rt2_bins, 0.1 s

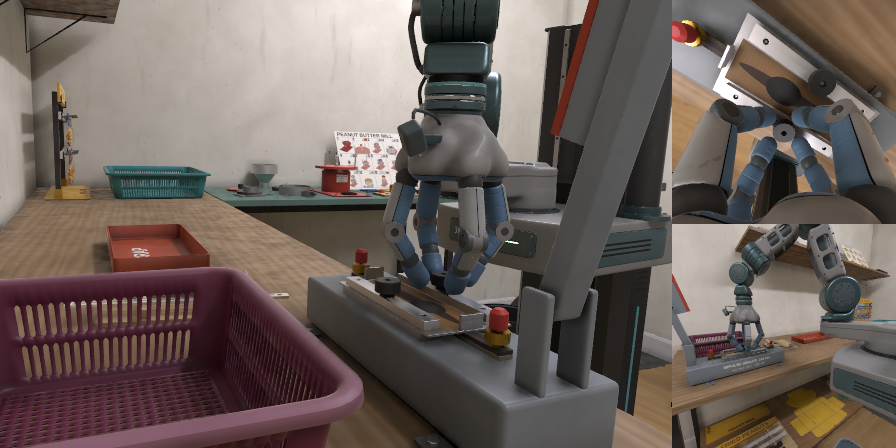R 468 253 99, 0 0 -100, -34 -94 0, 32, tips 0 -25 158, 25 0 157, 0 26 157, -25 0 157. Camera 871 664 230, -54 -83 -15, -84 54 3

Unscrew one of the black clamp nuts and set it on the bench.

0 128 128 128 128 128 128 203 128 128 128 128 128 128 128 128 128 128 128 128
